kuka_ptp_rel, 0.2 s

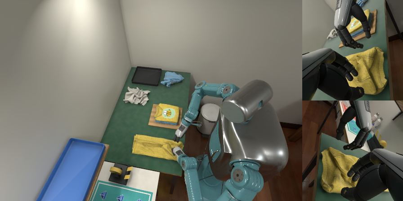R joints 41 45 -66 135 31 -64 27, 345 -65 75, 4 6 -100, 61 79 7, 26, tips 15 26 124, 21 67 125, 4 67 125. L joints 37 42 -61 134 33 -66 22, 349 63 75, 4 -5 -100, -59 80 -6, 26, tips 15 -26 124, 21 -67 125, 4 -67 125. Torso joints 297. Base. Camera 397 477 1195, 15 -60 -78, -98 -17 -5

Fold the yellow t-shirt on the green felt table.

R: PTP_REL {A1 -4.68, A2 -1.05, A3 -1.24, A4 -0.35, A5 -8.04, A6 0.98, A7 2.62}
R: GRIP(26.4)
L: PTP_REL {A1 -4.34, A2 -0.36, A3 -1.00, A4 -0.43, A5 -6.74, A6 1.98, A7 2.25}
